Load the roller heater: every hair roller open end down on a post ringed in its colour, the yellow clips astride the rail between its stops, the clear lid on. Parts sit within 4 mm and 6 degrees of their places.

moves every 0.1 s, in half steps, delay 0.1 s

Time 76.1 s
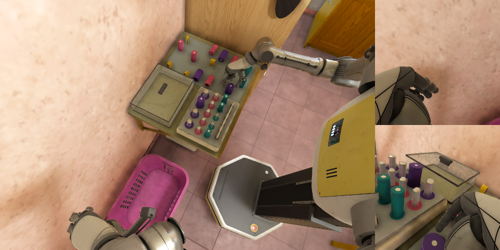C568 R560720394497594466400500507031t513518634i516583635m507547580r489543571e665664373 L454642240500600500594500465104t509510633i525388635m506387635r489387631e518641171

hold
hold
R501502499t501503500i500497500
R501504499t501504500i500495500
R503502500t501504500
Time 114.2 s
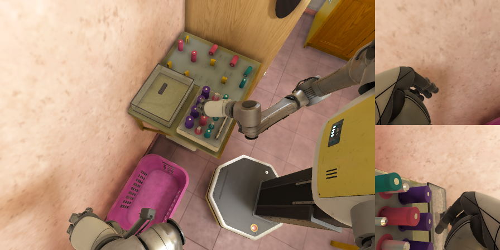C568 R526700357488574566401495487026t514521634i516580636m507547578r489545569e634678361 L453642240500600500594500465104t509510633i525388635m506387635r489387631e518641171

R514504603494516500500r500499502e517484540
R514508603494518500500m500500501e516482539
R516512601494518500500e513480536
R516514601496516499500
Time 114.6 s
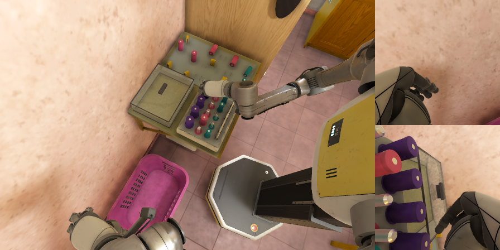C568 R529702380496577563400495500026t514521634i516580636m507547580r489544571e638674371 L453642240500600500594500465104t509510633i525388635m506387635r489387631e518641171

R516516601496516499500
R514518600494516500500
R514520600494516500500
R514520600496516502500
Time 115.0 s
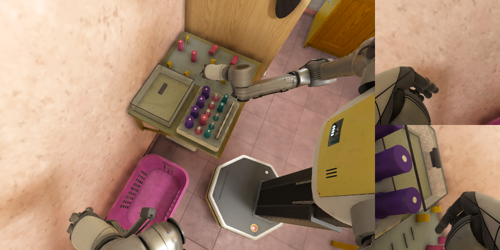C568 R532707402504580560401496513026t514521634i516580636m507547580r489543571e641670378 L453642240500600500594500465104t509510633i525388635m506387635r489387631e518641171

R513522599496516502500e497482530
R514524597494516500500e491482530
R516526598494516500500e487486526
R514528597494516500500e484490523
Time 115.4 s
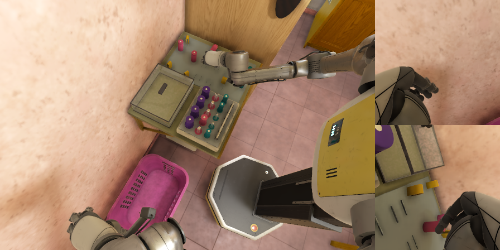C568 R535712424512583555403497525026t514521634i516580636m507547580r489543571e641666384 L453642240500600500594500465104t509510633i525388635m506387635r489387631e518641171

R513530596494516500500e477490522
R512534590494516500500e472492518
R512534587496516499500e467492516
R512532573497514500500e465496511
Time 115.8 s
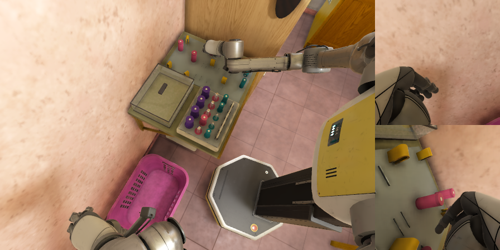C568 R538720445519585549407499538026t514521634i516580636m507547580r489543571e637664389 L454642241500600500594500465104t509510633i525388635m506387635r489387631e518641171

R508528553497512500500
R506528532497510500500
R502522515499506501500
R502518504499504501500
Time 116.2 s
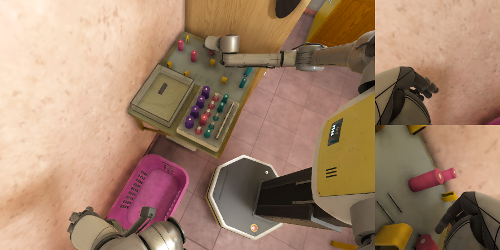C568 R540727456523587545411500546026t514521634i516580636m507547580r489543571e631663390 L454642241500600500594500465104t509510633i525388635m506387635r489387631e518641171

R500514500500502500500
R500508500
hold
hold
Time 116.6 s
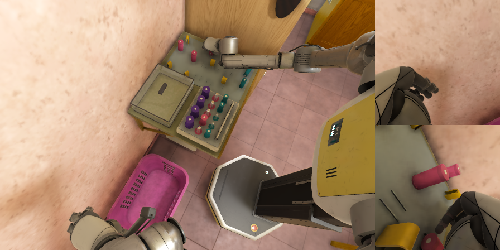C568 R540730457523587544412500547026t514521634i516580636m507547580r489543571e628664389 L454642240500600500594500465104t509510633i525388635m506387635r489387631e518641171

hold
hold
R503498497
R501498496
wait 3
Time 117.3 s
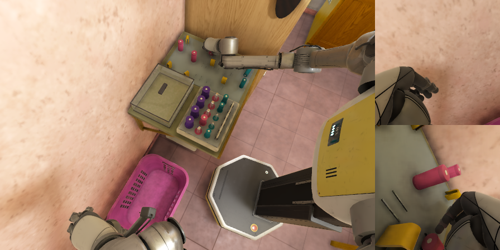C568 R540730456523587544412500547026t514521634i516580636m507547580r489543571e629665389 L454642240500600500594500465104t509510633i525388635m506387635r489387631e518641171

R501500499t501503500i500496500
R501502499t501504500i500494500
Rt501504500i500494500
R503500500t501504500i500494500
R503500500i500494500
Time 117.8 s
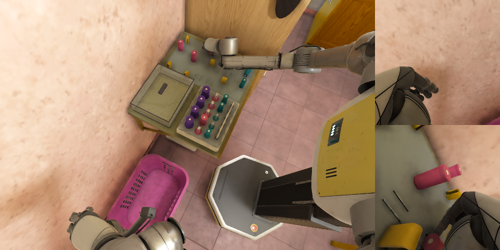C568 R540730456523587544412500547019t514525634i516574636m507547580r489543571e628665389 L454642240500600500594500465104t509510633i525388635m506387635r489387631e518641171

Rt501503501i500494500
Rt500503500i500494499
R501498499i500496499
Rt500508498i501491498m500500498r500500498
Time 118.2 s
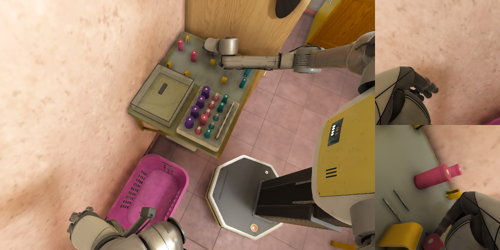C568 R540730456523587544412500547015t515527635i516570636m507547580r489543571e628665389 L454642240500600500594500465104t509510633i525388635m506387635r489387631e518641171

R501494499t501514496i502487496m500500496r500500497
R501490499t501514496i502486495r500500497
R501482499499500501500t501515496i502484495m500500497r500500497
R504470496495506509500t501516497m500500497r500500497
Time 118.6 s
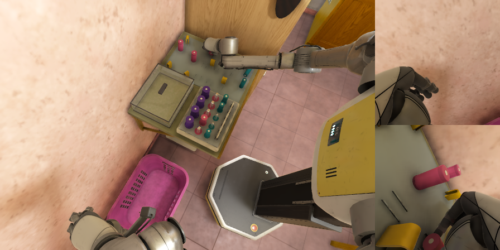C568 R540729456523587544412500547013t515528634i516568635m507547576r489544568e629665389 L453642241500600500594500465104t509510633i525388635m506387635r489387631e518641171

R504458490491510516500t501516496m500500497r500500497
R505450474487514523500t501516496m500500497r500500497
R504446460486518528500t501515496m500500497r500501497
R503448449484518529500t501515496m500500497r500501497
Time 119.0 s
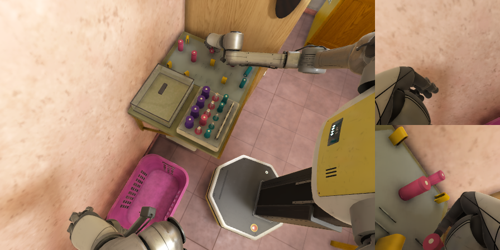C568 R540720452514593535417492554013t515528634i516568635m507547572r489544564e634665388 L454642241500600500594500465104t509510633i525388635m506387635r489387631e518641171

R502452442484518529500t501515496m500500497
R501458436483518528500t501515496m500501498r500501498
R501460433483518528500t501515497m500501498e521524454
R501464433484518529500t501515497m500501499r499501499e519524447
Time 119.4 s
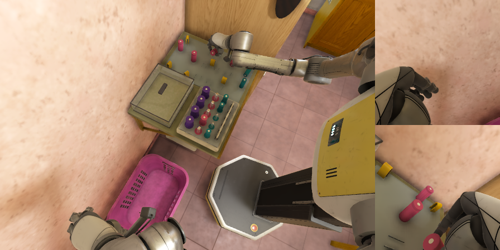C568 R539710438497597522428482567014t515528634i516568635m507548569r489545561e641669380 L454642240500600500594500465104t509510633i525388635m506387635r489387631e518641171

R503466432484518529500t501515496m500501499r499501499
R503468429483518528500t501516496
R504470428483518528500t501516496
R502472426484518529500t501515496
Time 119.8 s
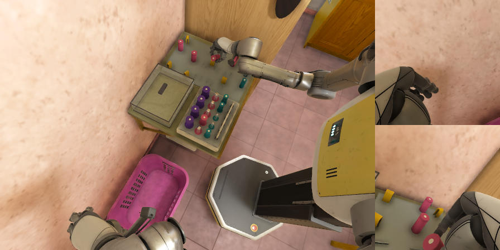C568 R539703423477597512443477579014t515528634i516568635m507549568r488546560e645675366 L454642240500600500594500465104t509510633i525388635m506387635r489387631e518641171

R502474426484518529500t501515496
R502476426481518529500t501515496e508516418
R502478426481518529500t501515496e518508436
R502480426484518529500t501515496e526502448
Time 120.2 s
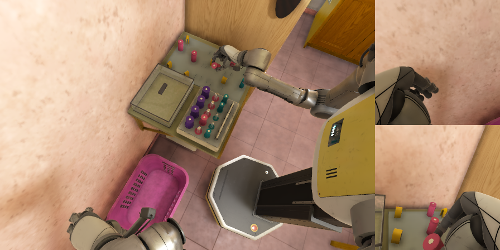C568 R538697406457590504460477589014t515528634i516568635m507549568r488546560e646680346 L453642240500600500594500465104t509510633i525388635m506387635r489387631e518641171

R502482426484516529500t501515496e528498449
R502484426484516529500t501515496e527494446
R502486423481518529500t501515496e526494442
R501488425481518529500t500515496e523492440
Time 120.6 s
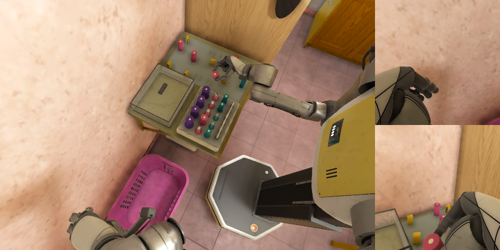C568 R537692389439579502477481595014t515528634i516568635m507549568r488546560e653679334 L453642240500600500594500465104t509510633i525388635m506387635r489387631e518641171

R501492428483516530500t500515496e521490438
R503496429483516530500t500516496e521488438
R503502432483516530500t500516496i502485496e519486441
R502512442484516529500t500515496e516484447
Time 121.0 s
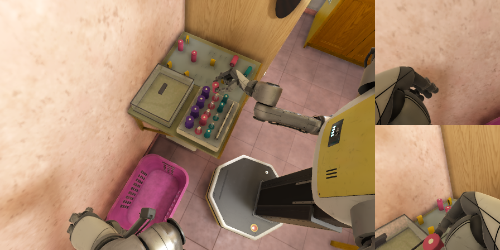C568 R537690373423564502494490599014t515528634i516568635m507549568r488546560e658677320 L453642240500600500594500465104t509510633i525388635m506387635r489387631e518641171

R502520456484516526500t500516496e512486460
R503524476488512519500t500516496e508492483
R503522494493504510500t500516496e506500503
R503514503t500516496e503502508
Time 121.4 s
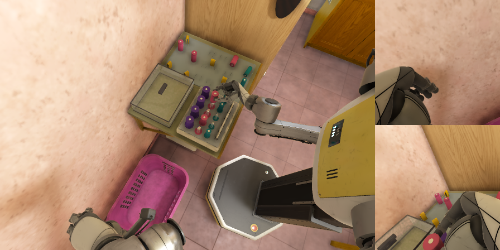C568 R536694365414551505505499600014t515528634i516568636m507549567r488546560e660674310 L453642240500600500594500465104t509510633i525388635m506387635r489387631e518641171

R503504503t500516496e500500506
Rt500516496e500500503
Rt500516496
Rt500516496
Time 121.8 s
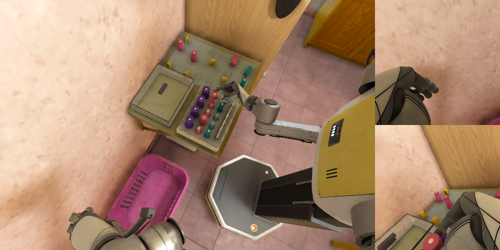C568 R536695365414550504505500600014t515528634i516568636m507549567r488546560e661674311 L453642240500600500594500465104t509510633i525388635m506387635r489387631e518641171

Rt500516496
R503500503t500516496
R504500504t500516496
Rt500516496
Rt500516496
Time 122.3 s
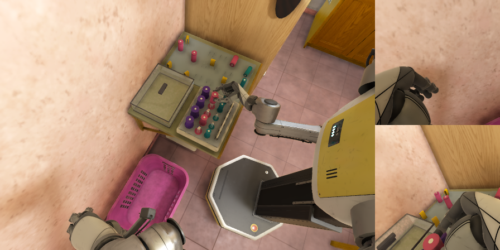C568 R536695365414550504505500600014t515528634i516568636m507549567r488546560e661674312 L453642240500600500594500465104t509510633i525388635m506387635r489387631e518641171

Rt500516496
Rt500516496
R501502501t500516496e499502507
R501506501t500516496e501502517
R503512503t500516496e504504528
R503522503t500516496e509504538
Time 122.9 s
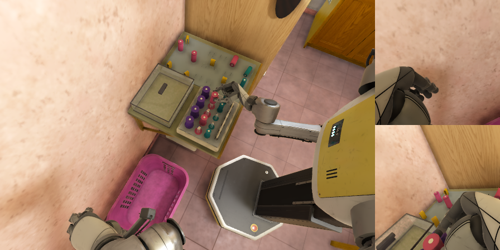C568 R536696365414550504505500600014t515528634i516568636m507549567r488546560e662674313 L453642240500600500594500465104t509510633i525388635m506387635r489387631e518641171

R500524503500500494500t500516496e502506548
R500520503501500482500t500516496e491510554
R499516501500500470500t500516496i503485495e481514562
R497514500497500465500t500516496e468516574
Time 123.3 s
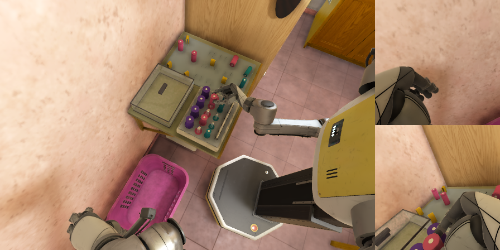C568 R536701366417555505505499600014t515528634i516568636m507549567r488546560e662676323 L453642240500600500594500465104t509510633i525388635m506387635r489387631e518641171

R497514500497500462500t500515496e458514578
R497514500498498460500t500515496e449514570
R496512502498500460500t500515496e441514541
R496510502497500459500t500515496e435516514
